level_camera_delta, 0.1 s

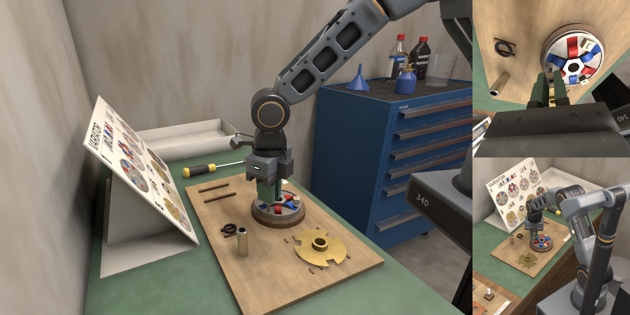R 55 320 491, 0 100 1, 61 0 79, 13. Camera 403, -2 42 91, 100 5 0

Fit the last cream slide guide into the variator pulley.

R500507500500500500497
